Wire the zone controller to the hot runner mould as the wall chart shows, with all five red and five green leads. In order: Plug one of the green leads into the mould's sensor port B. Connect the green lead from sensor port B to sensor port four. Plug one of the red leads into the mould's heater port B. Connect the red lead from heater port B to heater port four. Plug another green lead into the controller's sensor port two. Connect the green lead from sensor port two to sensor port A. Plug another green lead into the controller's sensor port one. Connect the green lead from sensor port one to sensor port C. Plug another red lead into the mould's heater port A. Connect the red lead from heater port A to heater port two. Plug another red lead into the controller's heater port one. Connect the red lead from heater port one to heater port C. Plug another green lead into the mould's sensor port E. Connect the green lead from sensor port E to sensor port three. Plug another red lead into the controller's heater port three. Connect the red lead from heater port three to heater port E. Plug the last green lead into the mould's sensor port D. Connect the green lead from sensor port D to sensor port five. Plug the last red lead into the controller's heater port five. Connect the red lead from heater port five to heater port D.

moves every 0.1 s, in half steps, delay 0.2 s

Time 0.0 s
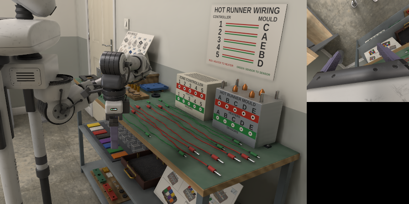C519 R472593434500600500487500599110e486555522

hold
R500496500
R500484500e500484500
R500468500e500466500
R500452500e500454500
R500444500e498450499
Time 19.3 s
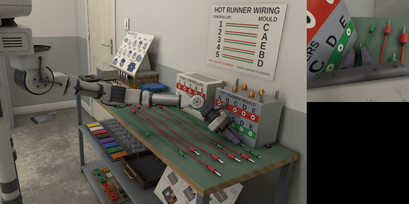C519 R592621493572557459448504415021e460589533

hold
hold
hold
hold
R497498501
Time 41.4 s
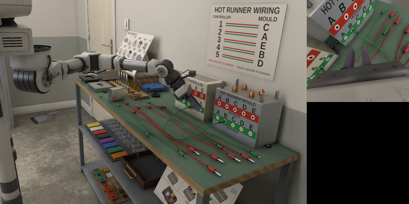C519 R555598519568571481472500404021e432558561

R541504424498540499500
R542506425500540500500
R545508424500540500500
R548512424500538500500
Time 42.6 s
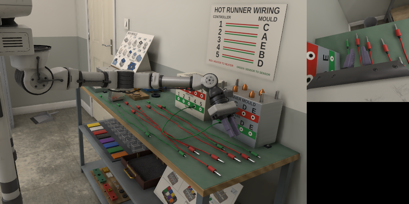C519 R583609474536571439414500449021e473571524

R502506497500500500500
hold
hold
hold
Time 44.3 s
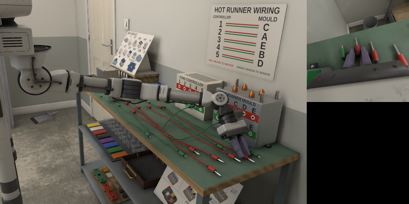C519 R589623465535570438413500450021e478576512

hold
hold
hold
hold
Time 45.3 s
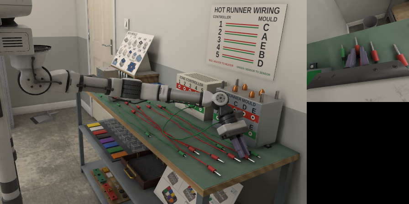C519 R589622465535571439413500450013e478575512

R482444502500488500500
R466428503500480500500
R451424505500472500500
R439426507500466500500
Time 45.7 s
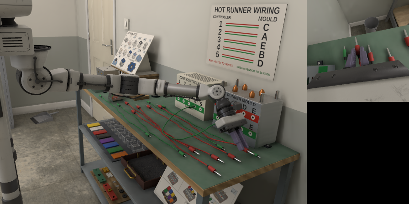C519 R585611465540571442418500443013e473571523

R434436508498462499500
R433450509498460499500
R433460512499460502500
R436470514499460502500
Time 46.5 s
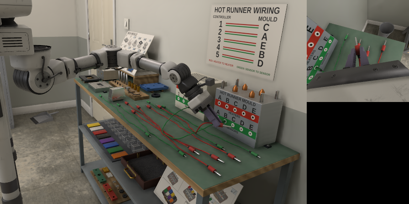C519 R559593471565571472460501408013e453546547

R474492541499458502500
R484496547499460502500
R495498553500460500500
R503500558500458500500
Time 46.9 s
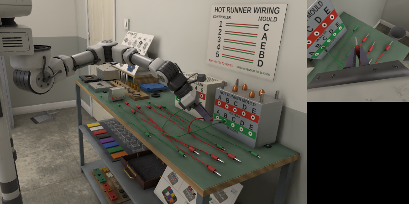C519 R553591479570571492488500401013e449542549

R513502562500458500500
R523502569500460500500
R531504575502460501500
R539506581502460501500
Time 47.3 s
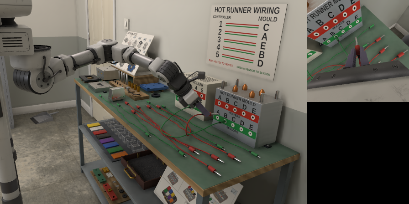C519 R556592492569571512518500402013e451542548

R545506580501462498500
R546508574501468498500
R546508561500476500500
R538506543500486500500
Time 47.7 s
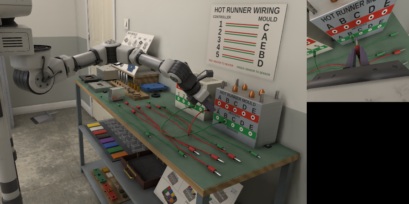C519 R565593508563571530543500410013e455544545

R526504525500494500500
R514502512501498498500
hold
hold
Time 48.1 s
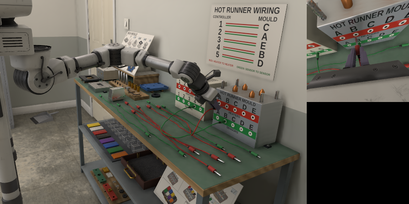C519 R571594515561571534549500413013e458545542

hold
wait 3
R504500498499498502500
R508500498
R512500501499498502500
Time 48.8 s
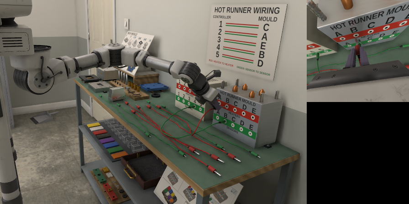C519 R571594515561571535550500413013e459545542

R513500506
R516500509
R518500510
R521500512
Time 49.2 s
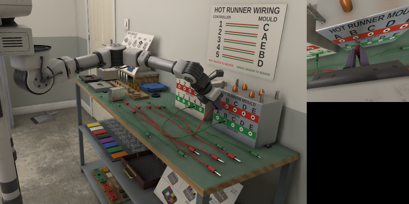C519 R574594516560572535550500414013e460546540

R523500513
R526500515
R524500514
R526500515
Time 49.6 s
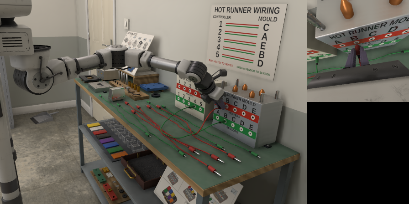C519 R577594517559573535551500414013e462547538

R524500514
hold
hold
R505500503
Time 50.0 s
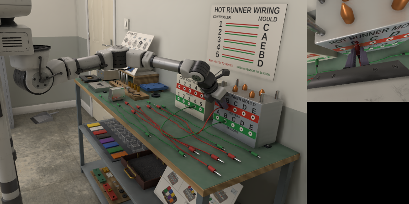C519 R580594519559573534550500414013e463547537

R498500499
R497500498
hold
hold
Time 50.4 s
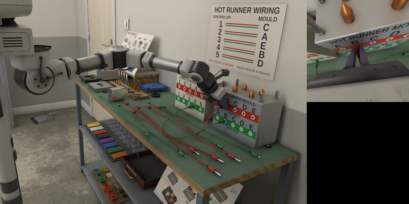C519 R580594519560572535550500414013e463547538

hold
hold
R497500498500500500510
R497500498500500500508
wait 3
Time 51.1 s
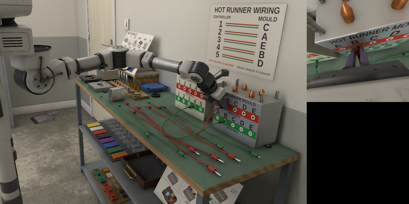C519 R579594518560572535550500413023e463547538

hold
hold
hold
R496488499e498482499
R488476496500498500500e493478503
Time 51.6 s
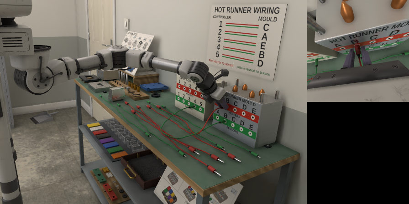C519 R579594518560572535550500414021e463547538

R472462495500490500500
R456456494500482500500
R442458503500474500500
R435468513500466500500
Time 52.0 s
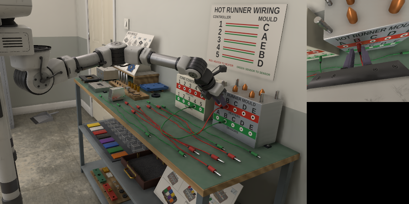C519 R574588518558572539556500417021e461542539

R434478525500462500500
R438486533500460500500
R442490542502460501500
R444494546502460501500
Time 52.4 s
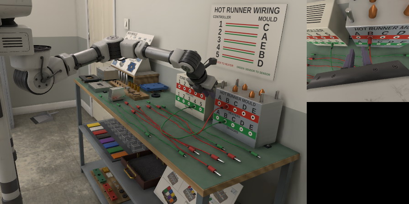C519 R561582522547572552575499433021e457537541

R447498548500460500500
R449500552500460500500
R452500555502462501500
R454502556502462501500
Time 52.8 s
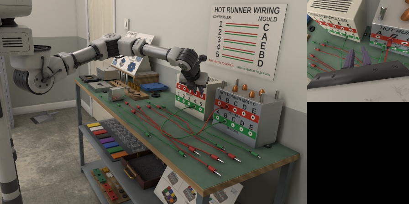C519 R550582532530572563590500457021e455535543

R456504557500460500500
R456504560500460500500
R458506561503462499500
R460508562503462499500e493490503
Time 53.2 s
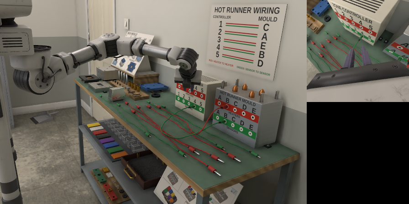C519 R540582544512572569599500483021e453536545

R461512563500462500500e494480498
R462512566500460500500
R461522568500462500500
R461530570500462500500e498504503
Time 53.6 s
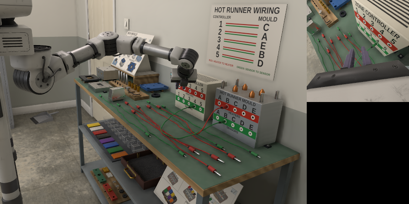C519 R532584557492571570599500511021e451534545

R460542572502464501500e501508503
R464552570503466499500
R466572567500470500500
R471578560500476500500
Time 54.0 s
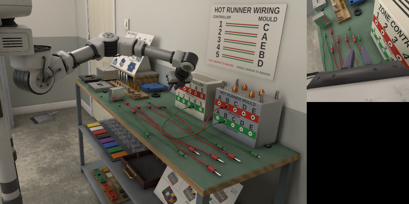C519 R524593572474571566593500537021e451537547

R477576547500484500500
R484568533500490500500
R490552522500494500500
R495536514
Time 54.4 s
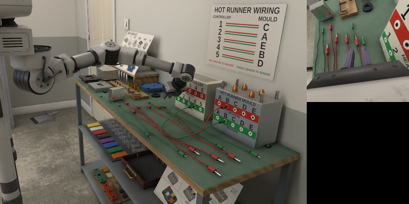C519 R519608582465571561587500549021e451547548

R498518506
R499506502
hold
hold
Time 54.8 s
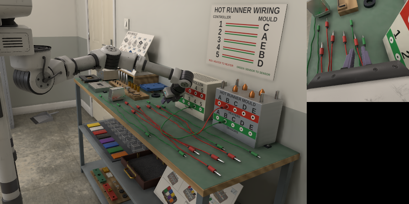C519 R519613584465571561587500550021e452550549

hold
R494506505500498500500
R487514515
R479524527500496500500
R474530533500496500500
R473532532500496500500
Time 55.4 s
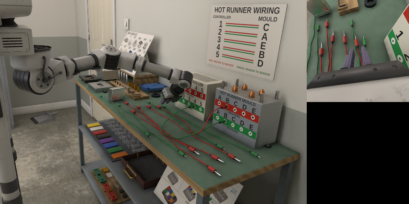C519 R517615586464571561586500551021e450551550

R478530528
R487526518500498500500
R492522512
R497514505
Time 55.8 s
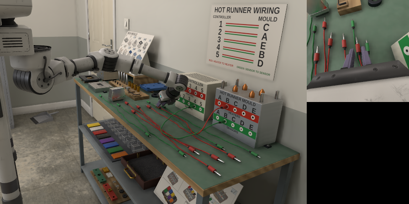C519 R512622593463571560585500553021e448554552

R498508503
hold
hold
R500502500500500500479
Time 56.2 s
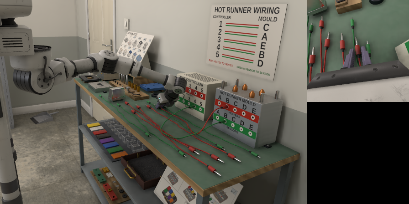C519 R512624594462571560584500553021e448555552

hold
hold
hold
hold
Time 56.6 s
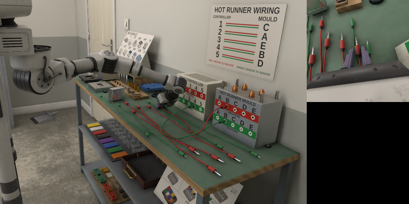C519 R512624594462571560585500553018e448555552

R498502499500500500500
hold
R500502500
hold
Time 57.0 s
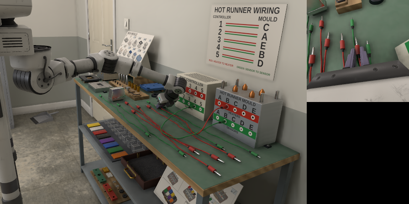C519 R511624594462571560585500553014e448555552

hold
R500492500
R499480497500502500500
R497462493500506500500
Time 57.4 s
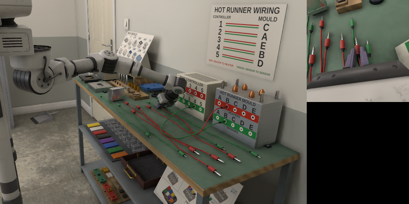C519 R512624594462571560585500553014e448555552

R495448487500510500500
R489432478500516500500
R486424468500524500500
R484426460500532500500
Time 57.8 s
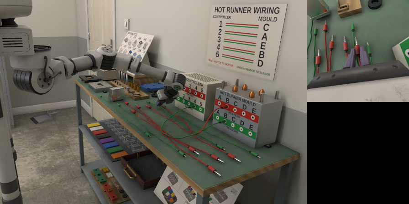C519 R511616592466571562587500549014e443547555

R483434454499534502500
R483444451499536502500
R485454451499538502500
R490466452498538499500
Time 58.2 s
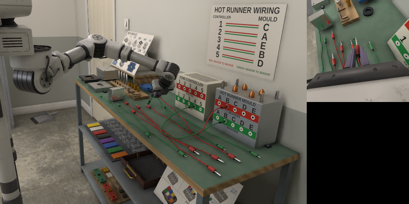C519 R507601583481570568596500528014e431534558

R493474454497538501500
R497480454499538502500e456490511
R501484457500538500500e460512516
R507490461500538500500
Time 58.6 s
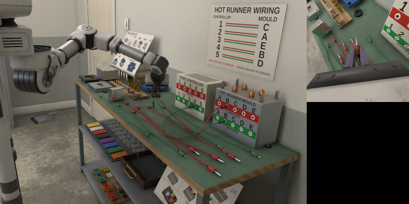C519 R505594573500571571600500500014e421528559

R512492465500538500500
R520494468499538502500e473512511
R528496471499538502500e477532516
R535500478500538500500e481530514
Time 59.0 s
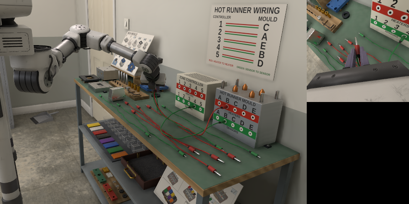C519 R506592565519570568596500473014e414529561

R541500480500538500500
R547500484500538500500
R552502488498538499500
R561506493498540499500
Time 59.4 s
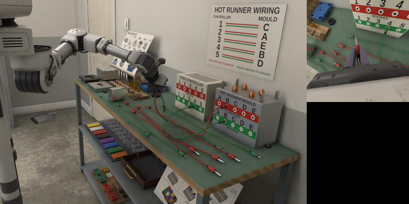C519 R514591560537571560585501448014e412533563

R567506495500540500500
R573506500500538500500
R577508502500536500500
R573508507498530499500
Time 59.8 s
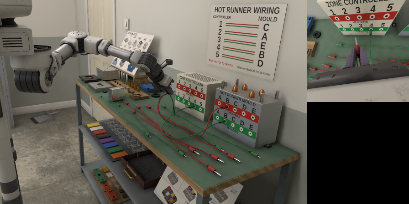C519 R527592558552571548567501426014e414537564

R565508511498522499500
R548508511500514500500
R531506512
R514502507500502500500
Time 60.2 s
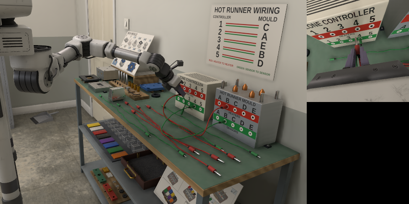C519 R541593560560571536552500415014e420541563

hold
hold
hold
hold
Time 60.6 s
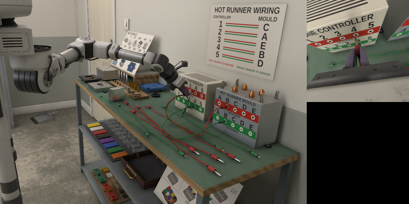C519 R544594561561571535550500413014e421542563

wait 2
R506500499500502500500e504494498
R510502500500504500500
R512500504
R513500506
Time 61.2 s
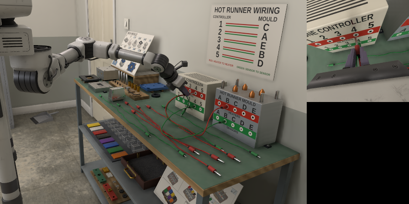C519 R545594561561571535550500413014e422541563

R514500507
R518500510
R521500512
R523500513
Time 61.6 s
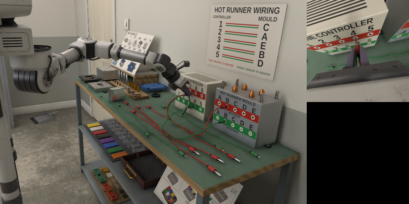C519 R548594562561571534549500413014e424542562

R524500514
R524500514
R526502515
R523502513
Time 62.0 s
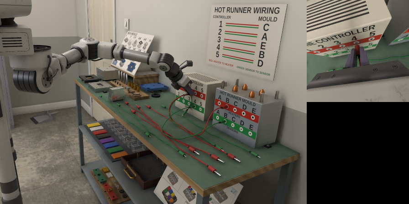C519 R551594564561572534549500413014e427543561

hold
hold
R505500503
R497500498
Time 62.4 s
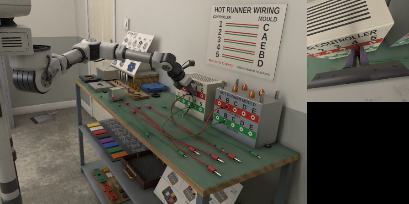C519 R553594565560572534549500413014e429543561

hold
R497500498
hold
hold
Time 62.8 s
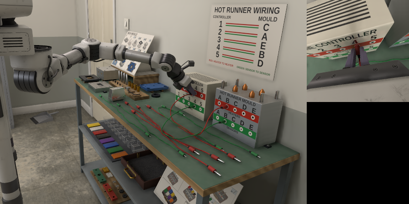C519 R553594565561571535549500413014e428543561

hold
hold
hold
R497500498500500500510
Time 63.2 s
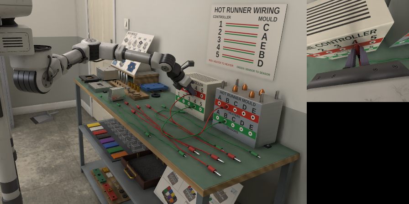C519 R553594565562571535549500413014e428543561

R497500498500500500505
hold
R497498498
hold
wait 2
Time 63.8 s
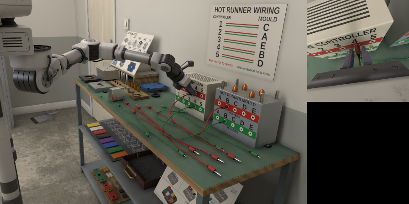C519 R552594565562571535549500413021e427543561

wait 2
R497490498
R489478495500502500500
R475464490500504500500
R459456486499508502500
